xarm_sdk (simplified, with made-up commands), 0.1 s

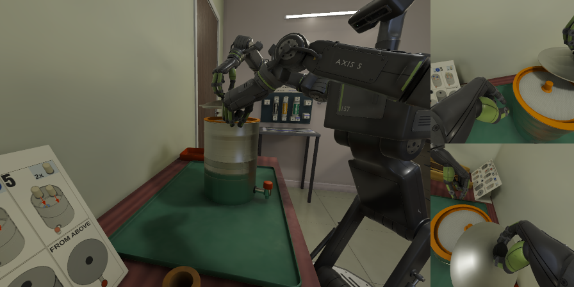R 505 -242 380, 0 -1 -100, 94 34 0, 28, tips 15 24 124, 23 66 124, 6 69 125, -10 43 56, -22 41 51. L 552 -4 292, -15 -48 -86, -94 34 -2, 0, tips 15 -36 125, 16 -58 126, 7 -43 74, -10 -40 66, -22 -39 59. Base. Camera 766 503 359, -28 -93 -23, -96 28 1
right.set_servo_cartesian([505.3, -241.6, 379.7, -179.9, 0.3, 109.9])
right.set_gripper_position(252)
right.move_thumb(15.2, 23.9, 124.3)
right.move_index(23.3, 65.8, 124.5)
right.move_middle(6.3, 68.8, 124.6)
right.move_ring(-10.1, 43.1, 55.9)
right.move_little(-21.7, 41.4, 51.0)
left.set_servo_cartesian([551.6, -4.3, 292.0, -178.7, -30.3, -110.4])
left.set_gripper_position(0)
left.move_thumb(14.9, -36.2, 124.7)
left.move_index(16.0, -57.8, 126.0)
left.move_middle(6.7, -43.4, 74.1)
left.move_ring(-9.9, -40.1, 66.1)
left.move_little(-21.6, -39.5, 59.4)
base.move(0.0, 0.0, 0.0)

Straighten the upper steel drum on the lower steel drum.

right.set_servo_cartesian([508.1, -202.1, 379.4, -179.8, 0.3, 111.9])
right.set_gripper_position(120)
right.move_thumb(17.1, 51.5, 115.4)
right.move_index(22.1, 55.8, 121.5)
right.move_middle(5.7, 52.8, 118.5)
right.move_ring(-10.1, 42.8, 55.8)
right.move_little(-21.0, 40.8, 51.5)
left.set_servo_cartesian([549.5, -13.5, 254.4, -179.9, -34.3, -106.2])
left.move_thumb(15.0, -36.2, 124.8)
left.move_index(16.1, -57.7, 126.0)
left.move_middle(6.6, -44.2, 73.5)
left.move_ring(-10.0, -40.0, 66.1)
left.move_little(-21.4, -39.5, 59.5)
base.move(0.0, -0.1, 0.0)
